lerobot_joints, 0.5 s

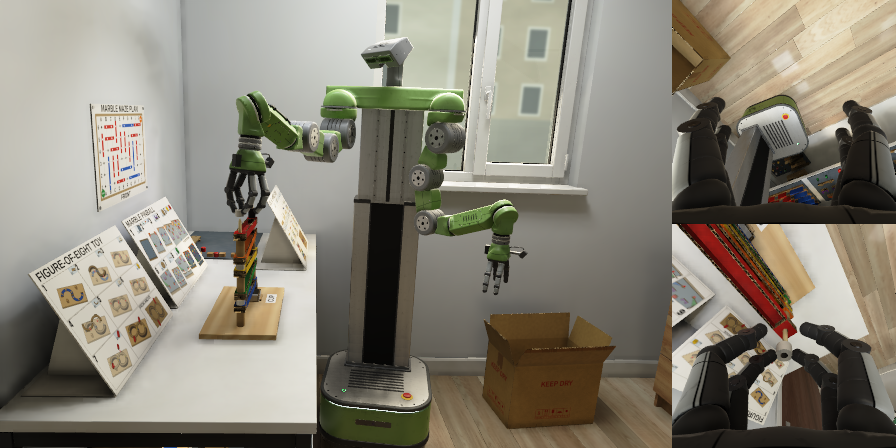R joints 14 75 17 19 46 -131 -30, 722 -359 1101, 12 -6 -99, 45 89 1, 35, tips 18 -26 147, 18 25 146, -18 16 149, -18 -17 149. L joints 51 -25 24 113 121 147 -134, 246 398 785, 0 0 -100, 91 -41 0, 126, tips 18 74 147, 18 -74 147, -18 -74 147, -18 74 147. Torso joints 689. Base. Camera 1944 22 1350, -97 -11 -22, -12 99 4
{"right_j1.pos": 13.7, "right_j2.pos": 74.9, "right_j3.pos": 17.3, "right_j4.pos": 19.3, "right_j5.pos": 46.0, "right_j6.pos": -130.6, "right_j7.pos": -30.0, "right_grip.pos": 28, "right_thumb_x.pos": 18.1, "right_thumb_y.pos": -25.8, "right_thumb_z.pos": 146.9, "right_index_x.pos": 18.4, "right_index_y.pos": 25.5, "right_index_z.pos": 146.2, "right_middle_x.pos": -18.4, "right_middle_y.pos": 16.1, "right_middle_z.pos": 148.9, "right_ring_x.pos": -18.4, "right_ring_y.pos": -16.6, "right_ring_z.pos": 148.9, "left_j1.pos": 50.7, "left_j2.pos": -24.8, "left_j3.pos": 23.7, "left_j4.pos": 113.5, "left_j5.pos": 120.5, "left_j6.pos": 147.2, "left_j7.pos": -134.1, "left_grip.pos": 100, "left_thumb_x.pos": 18.4, "left_thumb_y.pos": 74.0, "left_thumb_z.pos": 146.6, "left_index_x.pos": 18.4, "left_index_y.pos": -74.1, "left_index_z.pos": 146.5, "left_middle_x.pos": -18.4, "left_middle_y.pos": -74.1, "left_middle_z.pos": 146.5, "left_ring_x.pos": -18.4, "left_ring_y.pos": 74.1, "left_ring_z.pos": 146.5, "t1.pos": 689.3, "forward.pos": 0.0, "left.pos": 0.0, "turn_left.pos": 0.0}

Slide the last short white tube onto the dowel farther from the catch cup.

{"right_j1.pos": 13.6, "right_j2.pos": 74.5, "right_j3.pos": 17.2, "right_j4.pos": 19.6, "right_j5.pos": 45.7, "right_j6.pos": -130.1, "right_j7.pos": -30.2, "right_grip.pos": 28, "right_thumb_x.pos": 18.1, "right_thumb_y.pos": -25.9, "right_thumb_z.pos": 147.3, "right_index_x.pos": 18.4, "right_index_y.pos": 26.4, "right_index_z.pos": 147.0, "right_middle_x.pos": -18.4, "right_middle_y.pos": 3.6, "right_middle_z.pos": 145.0, "right_ring_x.pos": -18.4, "right_ring_y.pos": -3.7, "right_ring_z.pos": 144.7, "left_j1.pos": 50.7, "left_j2.pos": -24.8, "left_j3.pos": 23.8, "left_j4.pos": 113.5, "left_j5.pos": 120.5, "left_j6.pos": 147.2, "left_j7.pos": -134.2, "left_grip.pos": 100, "left_thumb_x.pos": 18.4, "left_thumb_y.pos": 74.0, "left_thumb_z.pos": 146.6, "left_index_x.pos": 18.4, "left_index_y.pos": -74.1, "left_index_z.pos": 146.5, "left_middle_x.pos": -18.4, "left_middle_y.pos": -74.1, "left_middle_z.pos": 146.5, "left_ring_x.pos": -18.4, "left_ring_y.pos": 74.1, "left_ring_z.pos": 146.5, "t1.pos": 689.2, "forward.pos": 0.1, "left.pos": 0.0, "turn_left.pos": 0.0}
